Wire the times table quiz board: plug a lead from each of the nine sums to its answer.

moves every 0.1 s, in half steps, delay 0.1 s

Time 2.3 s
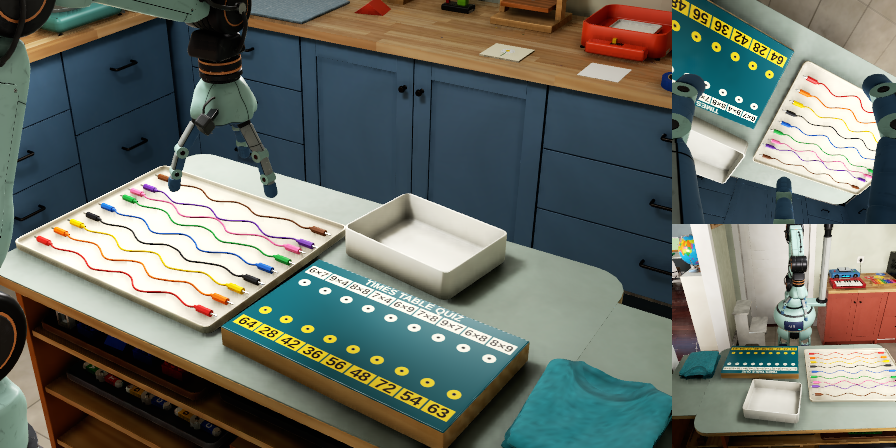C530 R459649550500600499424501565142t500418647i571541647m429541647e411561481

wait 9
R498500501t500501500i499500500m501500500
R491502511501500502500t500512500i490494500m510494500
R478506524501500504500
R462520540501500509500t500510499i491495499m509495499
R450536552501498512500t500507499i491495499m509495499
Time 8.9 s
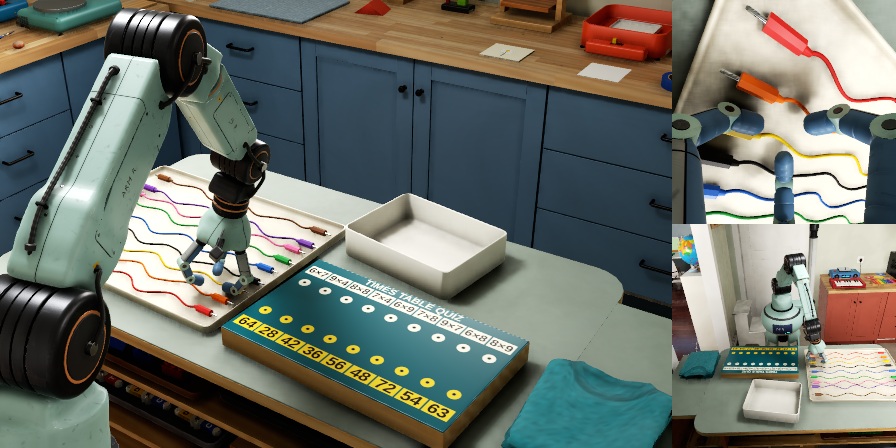C530 R444718582474597500420479556038t500473633i523514633m477514633e443594522

R523500535
R514498522
R506496506
R495484491502500499500
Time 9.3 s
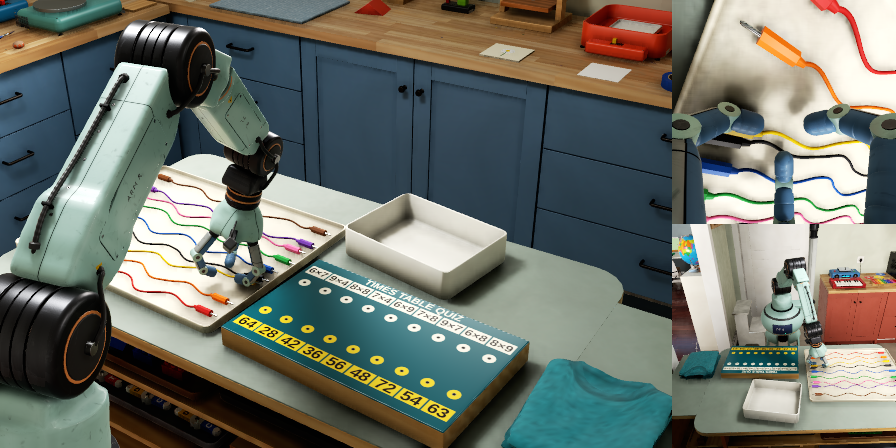C530 R448718587474597500420479556038t500473633i523514633m477514633e445598524

R483476477
R464484447499506498500
R451494422499510498500
R459502433
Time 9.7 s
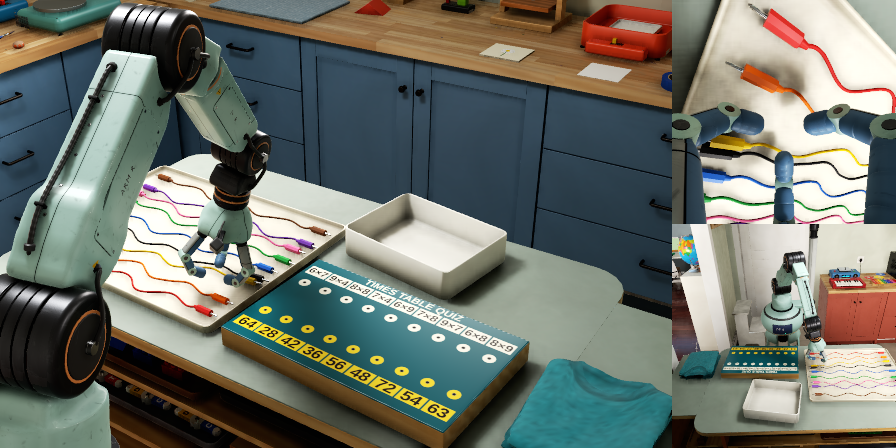C530 R443714579475597501421479558038t500473633i523514633m477514633e443592520

R476510460498502501500
R489518483
R495520496
R500514500
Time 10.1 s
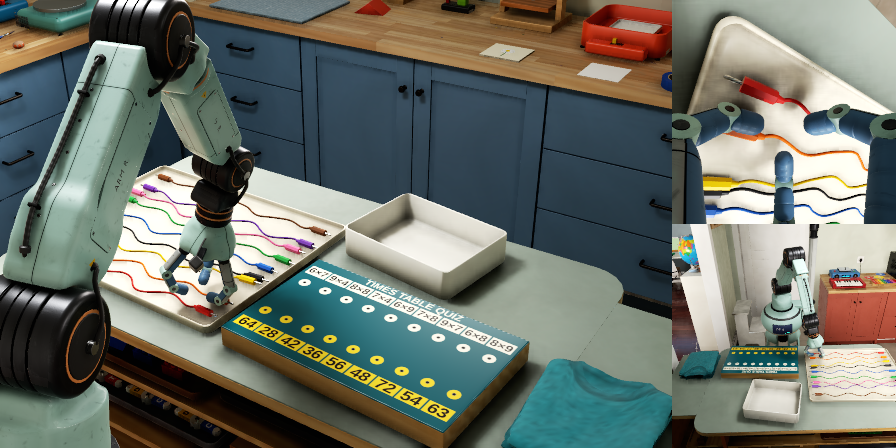C530 R438717571475597501422479560038t500473633i523514633m477514633e440587517

R502506504
R506500506
R508500511
R510500515
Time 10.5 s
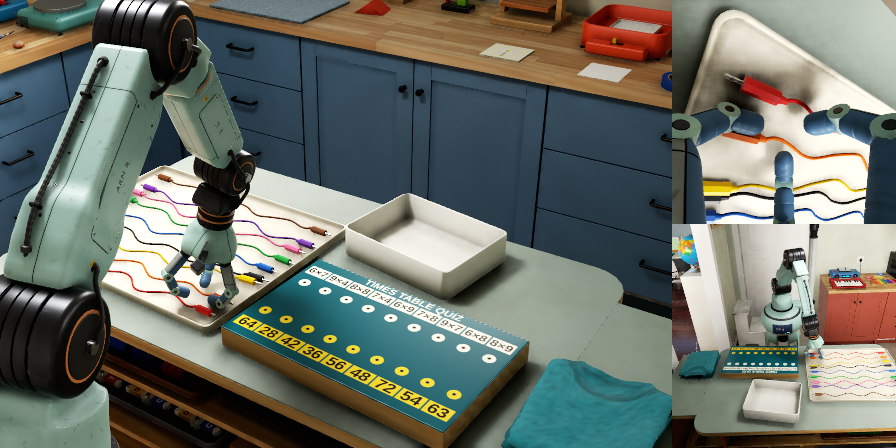C530 R439718572475597501422479560038t500473633i523514633m477514633e441588518

R510500515
R507498508
R504494503499500498500t500505500i496498500m504498500
R502490499498500492500
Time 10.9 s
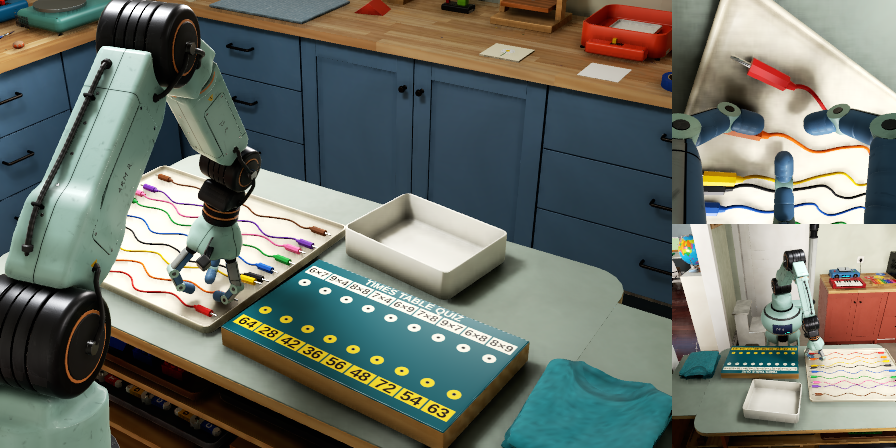C530 R441718575475597501422480560038t500473633i523513632m477514633e442590519

R505486497493496483500i496498500m504498500
R511486492483492464500t500503500i496498500m504498500
R518490491476488447500t500500499i497498499m503498499
R522496490474488439500t500507495i489494493m511494493
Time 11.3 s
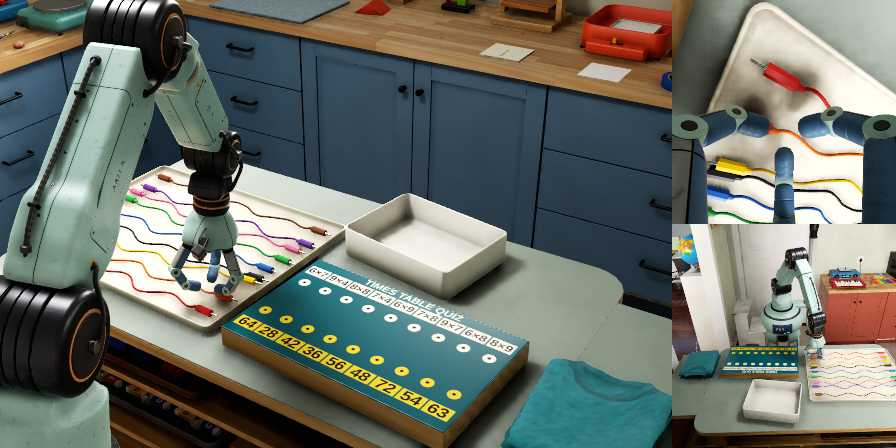C530 R443715573495600492418501557027t500478633i518511633m482511633e438588519

R522500490474488439500t500502499i496497498m504497498
R521500493477488444500t500507497i491494495m509494495
R516500496483492457500t500498503i505503504m495503504
R508502498492496477500
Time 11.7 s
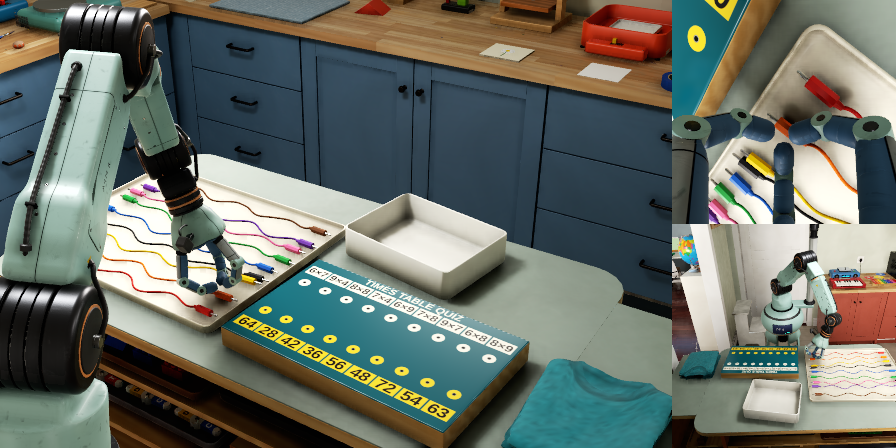C530 R449714571537590476423544546011t500484630i510506628m490506628e427592525

R502502499496498493500
hold
hold
hold
hold
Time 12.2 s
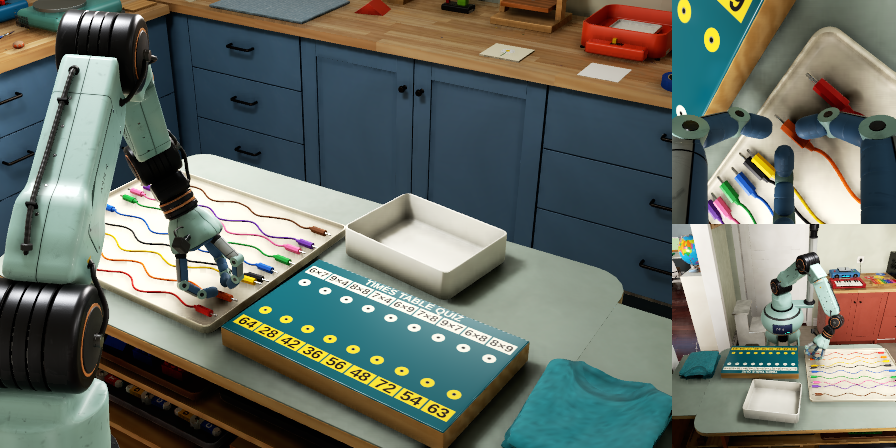C530 R450714571543587475425550544023t500480633i517510632m483510632e425595527

R494496501509500509500t500493500i506503500m494503500
R487492505520502521500
R477490508535502536500
R468488513546504548500
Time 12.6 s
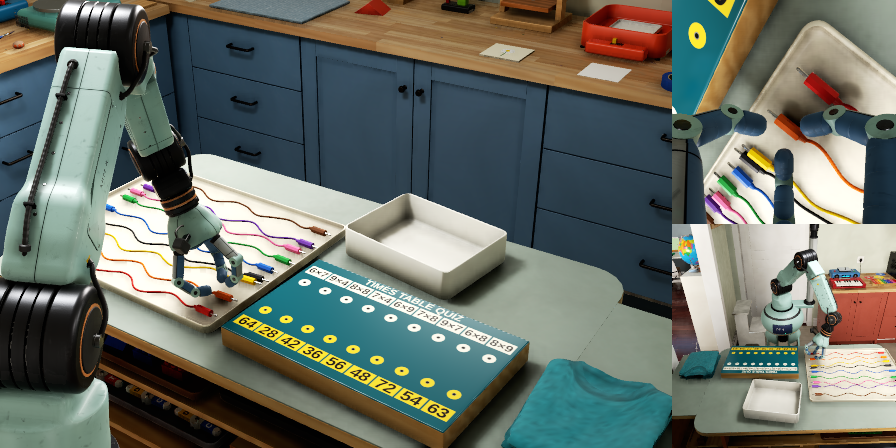C530 R447714572533593484421537549034t500474633i522512632m478512632e426591524

R467484515548504551500
R472486515544502547500
R482490512533502537500
R489494508522502524500
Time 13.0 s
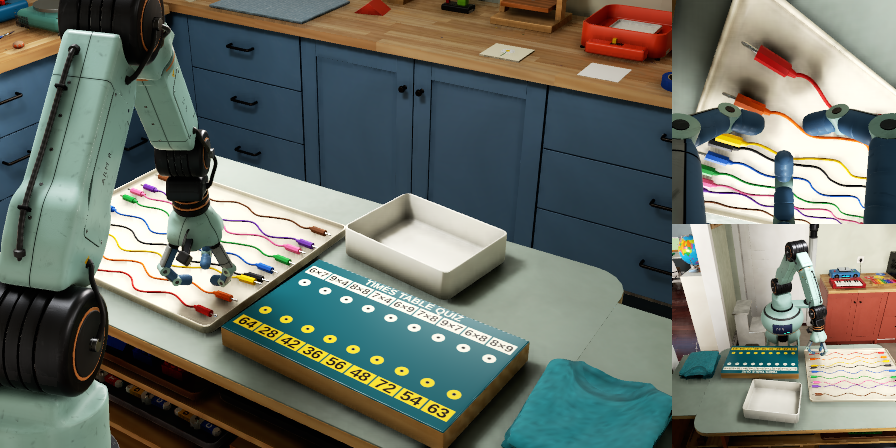C530 R440711576499599516417490555037t500473633i523513633m477513633e433580513

R494496506514502513500
hold
hold
hold
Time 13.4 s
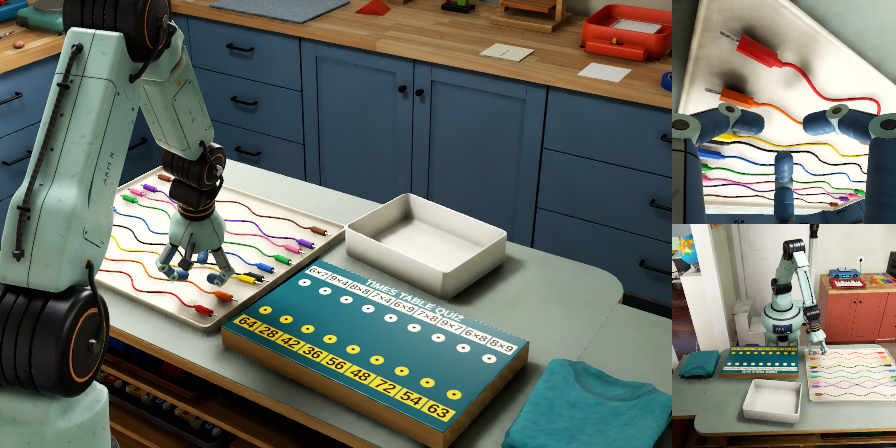C530 R438710577491597524419479555037t500473633i523513633m477513633e435579510

R504504498492500493500t500506500i496498500m504498500
R508506493483500484500
R515510490470498473500t500506500i496498500m504498500
R524514489461498462500t500502499i496498498m504498498
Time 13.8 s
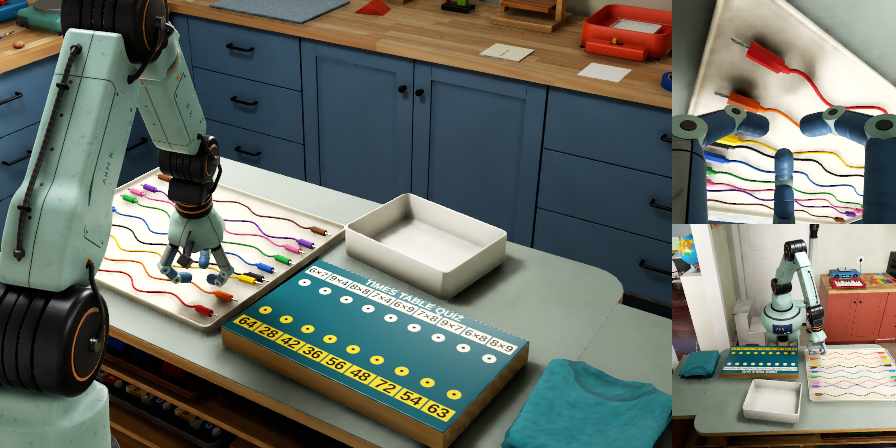C530 R440711576498599515418491556029t500478633i520511633m480511633e434580512

R530516488454500452500t500501500i498499500m502499500
R532516487450500450500t500504497i492496496m508496496
R527514490458500457500t500500501i500500501m500500501
R519510492472500470500t500504498i494497497m506497497
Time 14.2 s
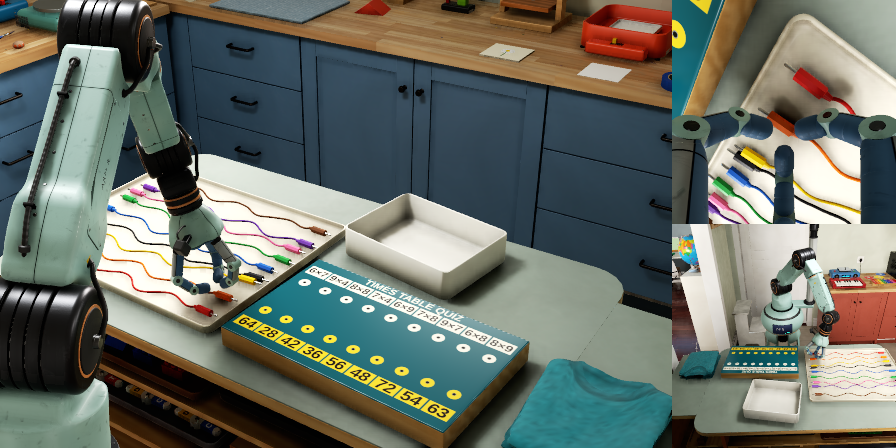C530 R447715572532593481422537551019t500482631i515509631m485509631e428589522

R509504495484500483500t500498501i503501502m497501502
hold
R499502498i504502502m496502502
Rt500499501
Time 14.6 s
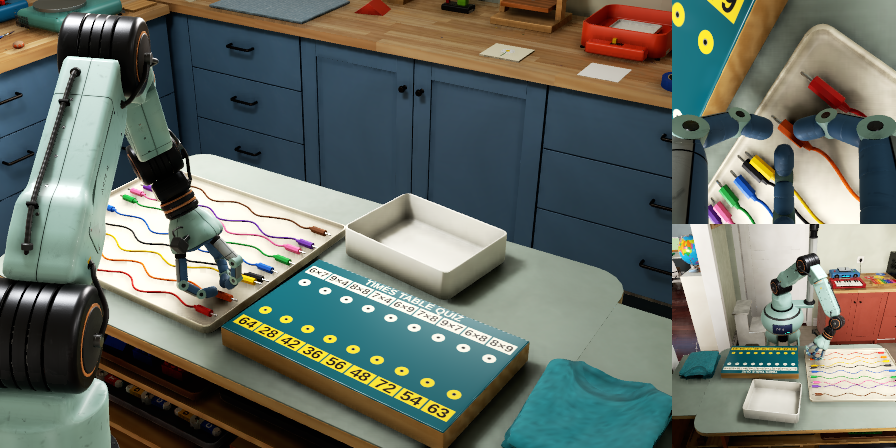C530 R449715571542587473427550547022t500480632i516509632m484509632e425596528

hold
R500500500
R498500501503500505500t500493500i506504500m494504500
R496498505506502515500
R493496508512502530500
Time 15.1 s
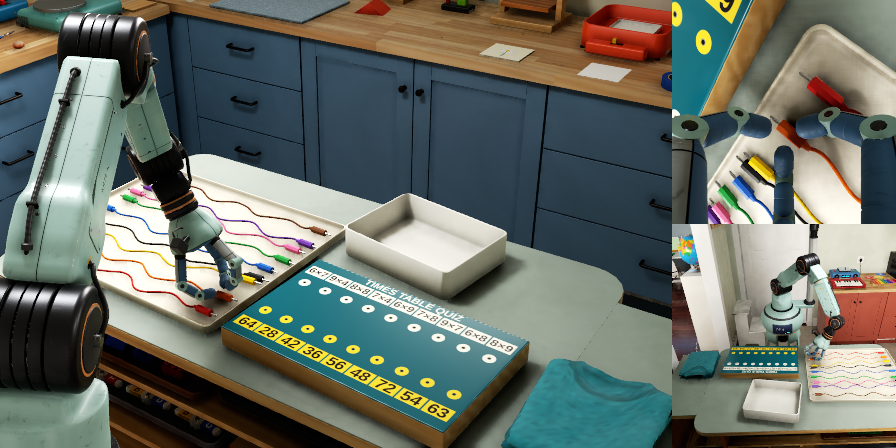C530 R449715571540588473426548547027t500478633i518511632m482511632e426596528

R488494516519502549500
R486492521525502559500
R486492524527504563500
R487494523524504557500
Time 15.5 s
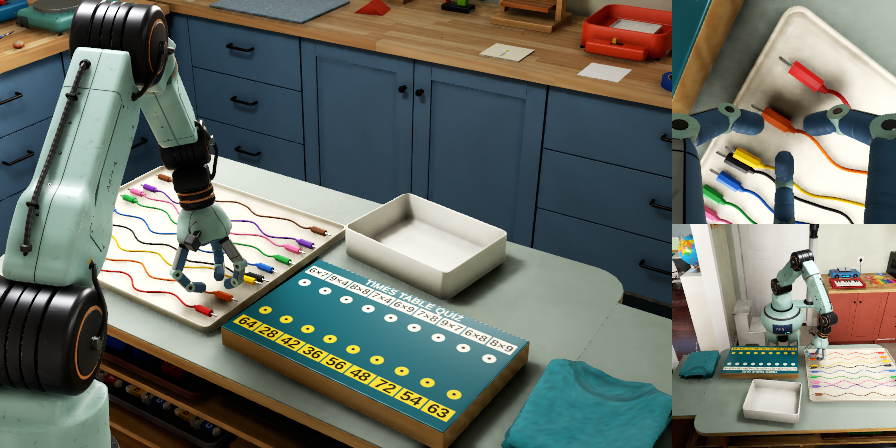C530 R446715574509598485416516552038t500473632i523514632m477514632e433590522

R491494516519502544500
R494496510512502527500
hold
hold
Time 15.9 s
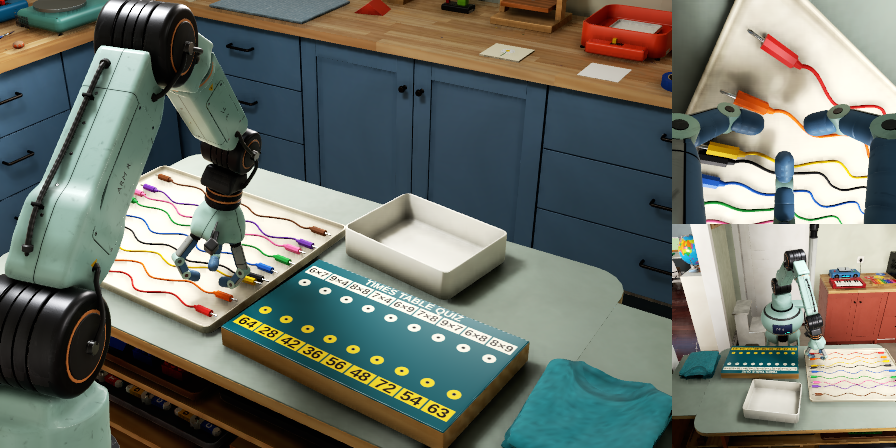C530 R442714578477597499418481554038t500473633i523514632m477514632e441590519

hold
R495506491
R490510481
R488514477501500502500
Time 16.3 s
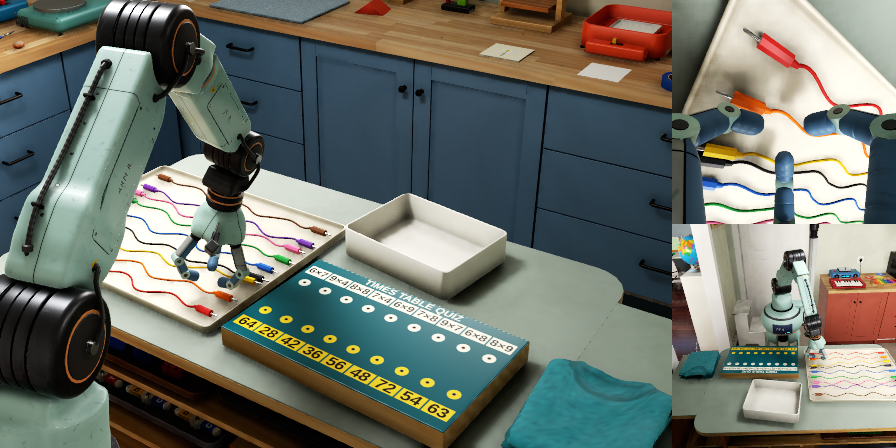C530 R442714577475597499418480554038t500473633i523514632m477514632e441589519

R489518479
R492518486
R497514495
R499510498
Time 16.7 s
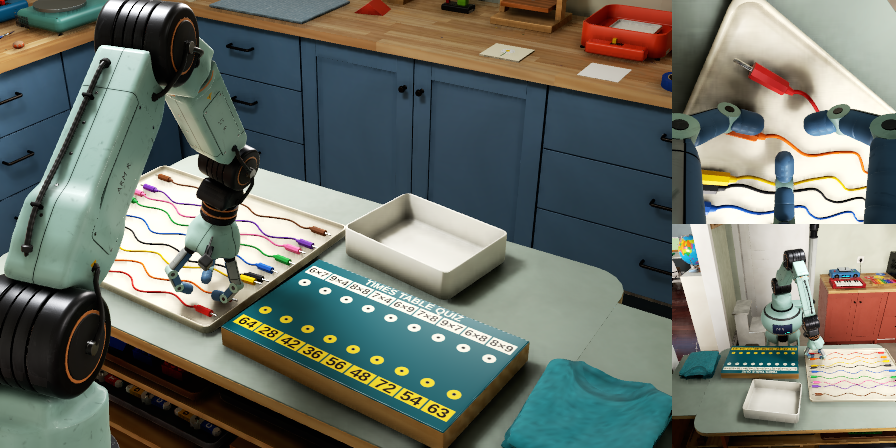C530 R440718573475597500418479554038t500473633i523514632m477514632e441589519

R501504502
R503500505
R505500509
R507500512
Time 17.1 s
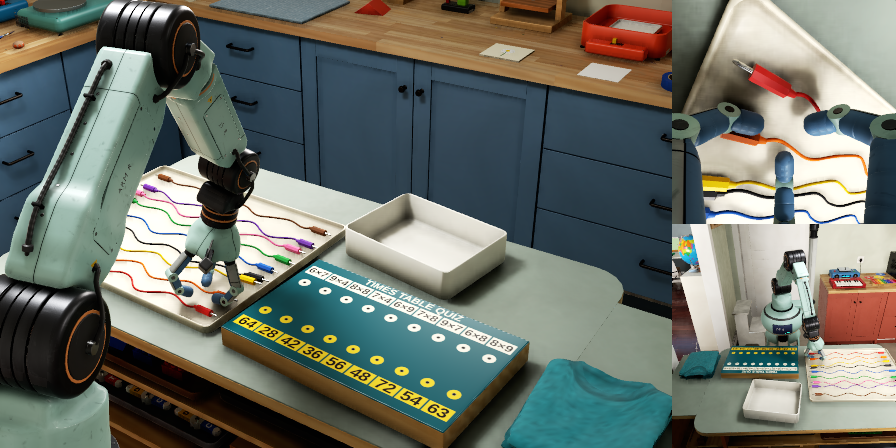C530 R440719574475597499418479554038t500473633i523514632m477514632e442590519

R507500512
R504498507
R504496503501500497500t500506500i496497500m504497500
R504490500498498492500
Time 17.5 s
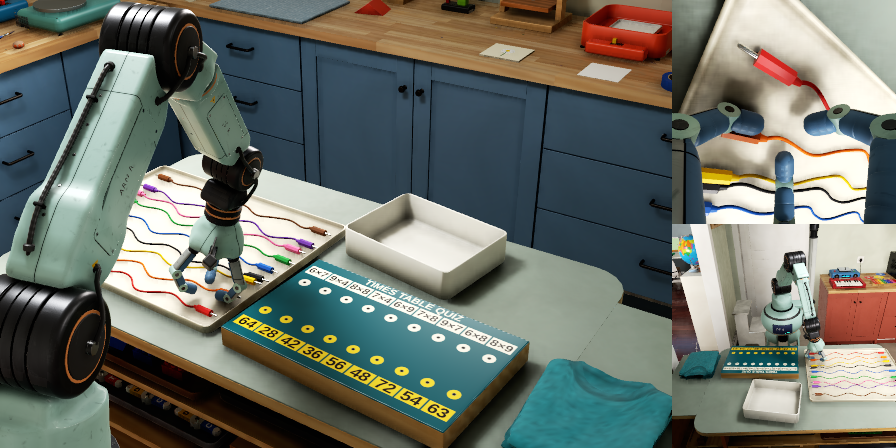C530 R441719576475597499418479554038t500473633i523514632m477514632e442591520

R505486497493496483500t500505500
R512486493485494463500t500500499i498499499m502499499
R518488491479492445500t500506496i490494494m510494494
R521494493477490435500t500501499i496498498m504498498
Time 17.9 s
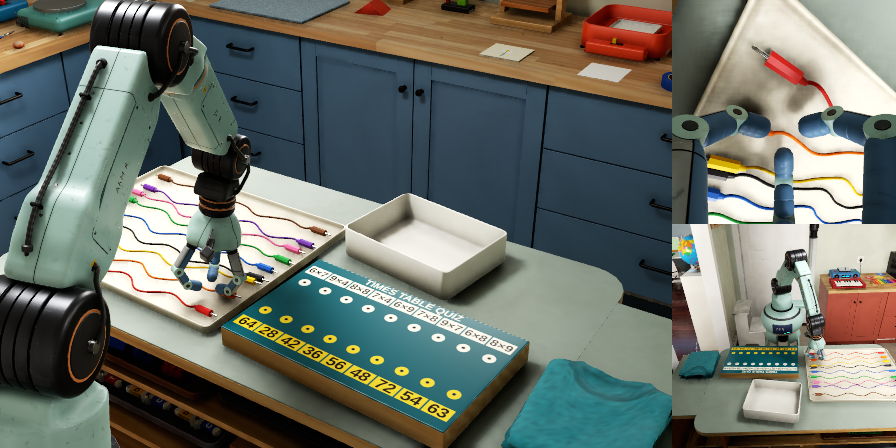C530 R443716575489599493415494552028t500478632i519511632m481511632e438589520

R523500492477490437500t500507497i489494494m511494494
R522502495482490446500t500500501i500500501m500500501
R516502496486492457500t500498503i504503504m496503504
R508500498491496475500i507504505m493504505
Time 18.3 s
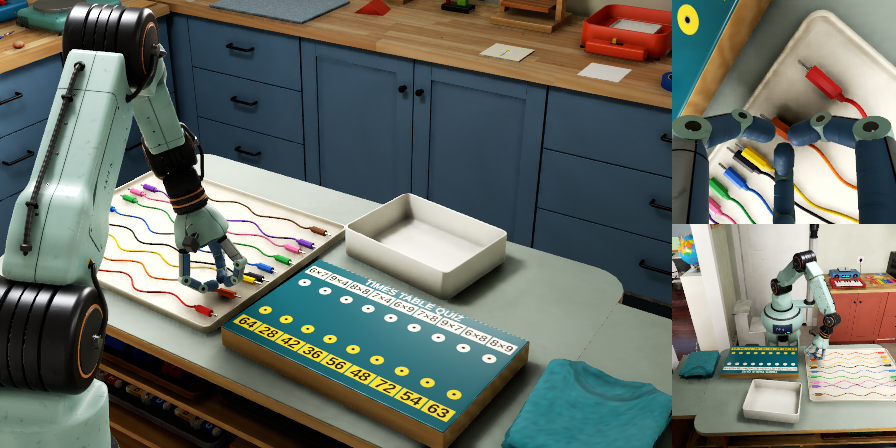C530 R449715573533592480419539544011t500484630i511506628m490506628e428593525

R502500499497500490500
hold
hold
hold
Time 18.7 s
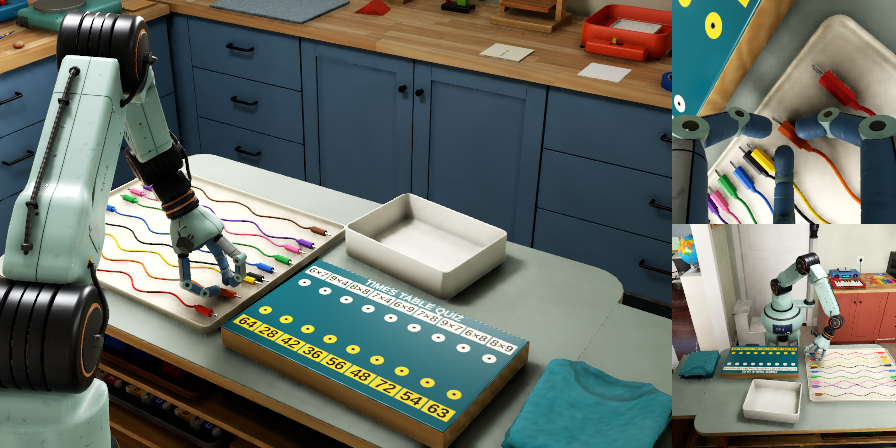C530 R451715573544587477424550541024t500480633i517510632m483510632e425596528

hold
hold
R499502498
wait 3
R501502502
R501504506498498501500
